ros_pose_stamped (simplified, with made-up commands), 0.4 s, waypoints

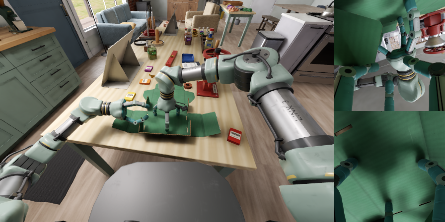R 510 1 798, -5 1 -100, -52 85 3, 123, tips 0 -72 146, 58 33 148, -61 34 146. L 477 94 897, 5 -99 -13, 97 8 -24, 52, tips 0 38 147, 18 -20 145, -33 -19 146. Base. Head 0 47. Camera 100 1 1298, 68 0 -73, 0 -100 0
right_pose: {position: {x: 0.5103, y: 0.0007, z: 0.7979}, orientation: {x: 0.271, y: -0.962, z: -0.009, w: 0.023}}
right_gripper: {position: 0.1226}
right_thumb: {thumb_x: 0.0000, thumb_y: -0.0716, thumb_z: 0.1465}
right_index: {index_x: 0.0576, index_y: 0.0333, index_z: 0.1475}
right_middle: {middle_x: -0.0611, middle_y: 0.0336, middle_z: 0.1463}
left_pose: {position: {x: 0.4774, y: 0.0938, z: 0.8970}, orientation: {x: 0.447, y: 0.604, z: -0.510, w: 0.418}}
left_gripper: {position: 0.0523}
left_thumb: {thumb_x: 0.0000, thumb_y: 0.0376, thumb_z: 0.1468}
left_index: {index_x: 0.0184, index_y: -0.0201, index_z: 0.1447}
left_middle: {middle_x: -0.0325, middle_y: -0.0187, middle_z: 0.1462}
base: {forward: 0.0000, left: 0.0000, turn_left: 0.000}
head: {pan: -0.002, tilt: 0.819}

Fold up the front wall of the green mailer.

right_pose: {position: {x: 0.5064, y: -0.0013, z: 0.7867}, orientation: {x: 0.268, y: -0.962, z: -0.014, w: 0.044}}
right_gripper: {position: 0.1222}
right_thumb: {thumb_x: 0.0000, thumb_y: -0.0698, thumb_z: 0.1465}
right_index: {index_x: 0.0595, index_y: 0.0347, index_z: 0.1477}
right_middle: {middle_x: -0.0602, middle_y: 0.0347, middle_z: 0.1473}
left_pose: {position: {x: 0.5059, y: 0.0921, z: 0.8785}, orientation: {x: 0.452, y: 0.597, z: -0.506, w: 0.428}}
left_gripper: {position: 0.0737}
left_thumb: {thumb_x: 0.0000, thumb_y: 0.0374, thumb_z: 0.1461}
left_index: {index_x: 0.0586, index_y: -0.0144, index_z: 0.1447}
left_middle: {middle_x: -0.0329, middle_y: -0.0188, middle_z: 0.1463}
base: {forward: -0.0001, left: 0.0000, turn_left: 0.000}
